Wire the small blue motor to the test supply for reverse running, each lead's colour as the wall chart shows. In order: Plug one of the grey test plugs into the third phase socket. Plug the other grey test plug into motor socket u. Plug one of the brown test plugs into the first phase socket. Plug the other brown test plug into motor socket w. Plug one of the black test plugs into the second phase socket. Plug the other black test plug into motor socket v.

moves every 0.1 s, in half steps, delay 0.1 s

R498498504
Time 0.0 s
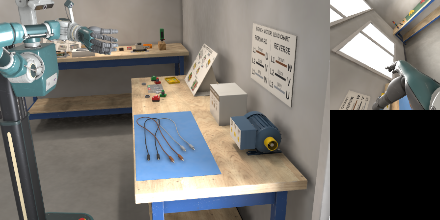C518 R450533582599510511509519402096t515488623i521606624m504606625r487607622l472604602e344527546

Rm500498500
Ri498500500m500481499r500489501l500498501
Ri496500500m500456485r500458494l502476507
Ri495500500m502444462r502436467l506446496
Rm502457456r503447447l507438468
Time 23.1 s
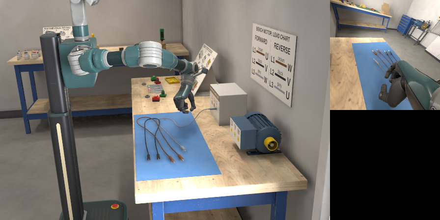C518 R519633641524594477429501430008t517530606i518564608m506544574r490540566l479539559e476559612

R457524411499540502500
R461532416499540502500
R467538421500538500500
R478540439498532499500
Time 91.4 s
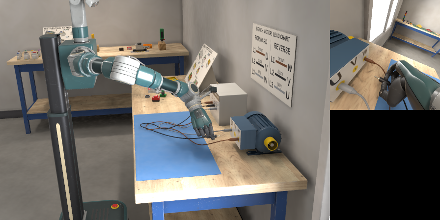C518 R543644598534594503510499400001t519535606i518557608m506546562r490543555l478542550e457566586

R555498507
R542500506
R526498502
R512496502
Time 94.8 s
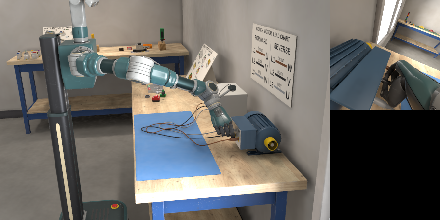C518 R562644601535594503510499401000t516536605i519557608m506546563r490543555l478542550e469569600

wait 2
Rt502515492i503485491
R495498502
Rt502517490i503483489
Rt502519488i504481487
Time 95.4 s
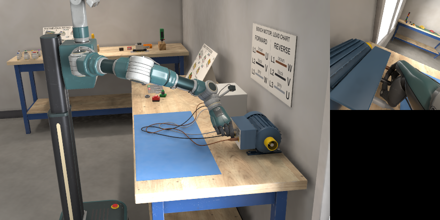C518 R562644601534594503511499401000t517536606i518557608m506546563r490543555l478542550e469569599

R493500501
Rt501510495i501490494
R496500500t500499500i500499500
Ri500501500
Rt500499500i500502500
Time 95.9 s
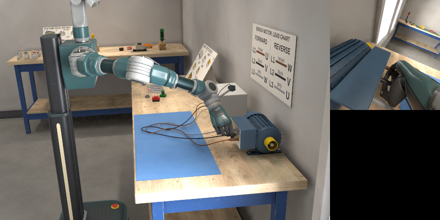C518 R562644600534594503511499401001t517535606i518557608m506546563r490543555l478542550e469569599

Rt500498500i500502500
Rt500497501i500502500
Rt499496500i499504500
Rt499496499i499503499
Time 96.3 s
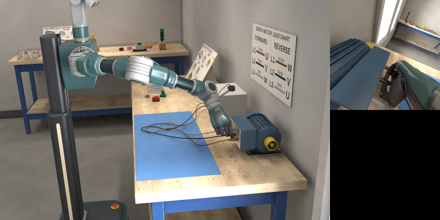C518 R562644600534594503510499401005t517532606i518560608m506546563r490543555l478542550e468569599

R496488503e501490503
R494476503
R480458503
R460448499t501502500i500501500m500499504r500498504l501498503
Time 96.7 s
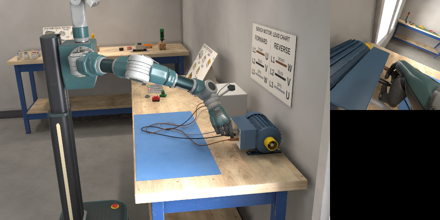C518 R561642600534594503510499401010t517529605i518563608m506546563r490543555l478542550e468567598

R433444494t501502501m500498507l500499503
R412446492m500498507r500498507l501498506
R398454491m500499507l500499503
R396460492m500500505l500500502
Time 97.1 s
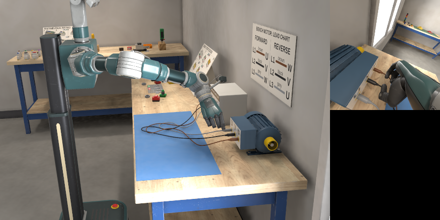C518 R550632599535594503511499401008t517530606i518563608m506544569r490541560l478540554e459561588

R408472494r500500502l501499503
R428480496r500500502
R455488499r500500502
R479494500r500500502l500500502
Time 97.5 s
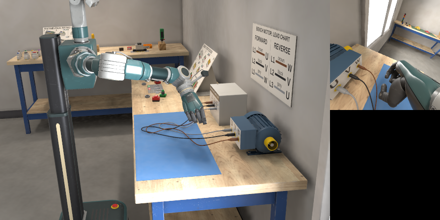C518 R531626597535594503511499401008t517531606i518564608m506543574r490541564l479539558e445560578

hold
R499500502m500500501
hold
hold
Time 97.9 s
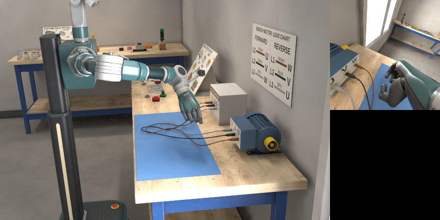C518 R529625597534594503511499401008t517531606i518564608m506543574r490541566l479539560e443561576

hold
hold
hold
hold
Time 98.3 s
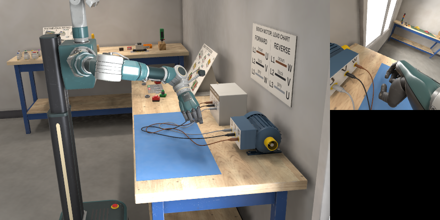C518 R529625597534594503511499401008t517531606i518564608m507543574r490541566l479539560e443561576

hold
hold
hold
hold
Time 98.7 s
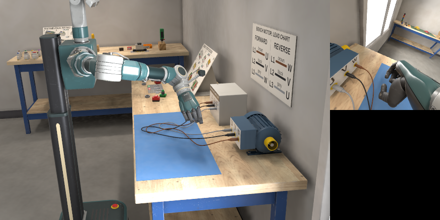C518 R529625597534594503511499401008t517531606i518564608m507543574r490541566l479539560e443561576

done
